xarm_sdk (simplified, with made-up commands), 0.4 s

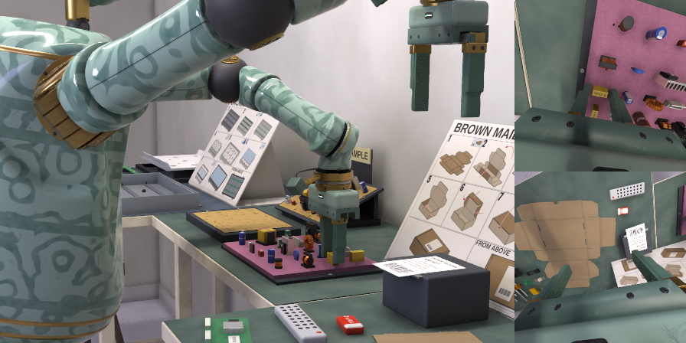R 508 -426 322, 0 0 -100, 0 100 0, 110. L 530 -15 33, 1 1 -100, -10 100 1, 34. Base. Camera 26 -1262 374, 28 95 -14, 96 -28 0
right.set_servo_cartesian([507.7, -425.6, 322.3, 180.0, 0.0, -180.0])
right.set_gripper_position(850)
left.set_servo_cartesian([530.2, -15.0, 32.7, 179.5, 0.7, -174.5])
left.set_gripper_position(266)
base.move(0.0, 0.0, 0.0)

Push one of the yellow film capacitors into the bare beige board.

right.set_servo_cartesian([507.5, -425.4, 322.4, 180.0, 0.0, -180.0])
left.set_servo_cartesian([530.4, -14.9, 35.0, 179.5, 0.7, -174.5])
left.set_gripper_position(4)
